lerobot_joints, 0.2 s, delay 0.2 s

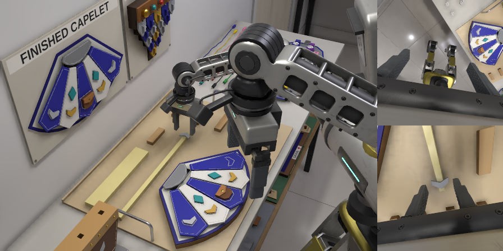R joints 55 87 -62 91 -92 83 -46, 371 -516 881, 0 0 -100, 77 -63 0, 48. L joints 157 10 -129 63 -25 107 -141, 393 95 1299, 0 0 -100, 0 -100 0, 110. Torso joints 384. Base. Camera 587 583 1800, -16 -76 -63, -98 21 0
{"right_j1.pos": 55.1, "right_j2.pos": 86.7, "right_j3.pos": -62.1, "right_j4.pos": 91.4, "right_j5.pos": -91.9, "right_j6.pos": 82.9, "right_j7.pos": -46.3, "right_grip.pos": 44, "left_j1.pos": 156.7, "left_j2.pos": 10.0, "left_j3.pos": -129.0, "left_j4.pos": 63.0, "left_j5.pos": -25.3, "left_j6.pos": 107.4, "left_j7.pos": -140.7, "left_grip.pos": 100, "t1.pos": 383.9, "forward.pos": 0.0, "left.pos": 0.0, "turn_left.pos": 0.0}

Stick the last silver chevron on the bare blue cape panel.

{"right_j1.pos": 53.7, "right_j2.pos": 86.2, "right_j3.pos": -63.0, "right_j4.pos": 91.0, "right_j5.pos": -92.3, "right_j6.pos": 80.7, "right_j7.pos": -46.2, "right_grip.pos": 44, "left_j1.pos": 156.7, "left_j2.pos": 10.0, "left_j3.pos": -129.0, "left_j4.pos": 63.0, "left_j5.pos": -25.3, "left_j6.pos": 107.4, "left_j7.pos": -140.7, "left_grip.pos": 100, "t1.pos": 383.9, "forward.pos": 0.0, "left.pos": 0.0, "turn_left.pos": 0.0}
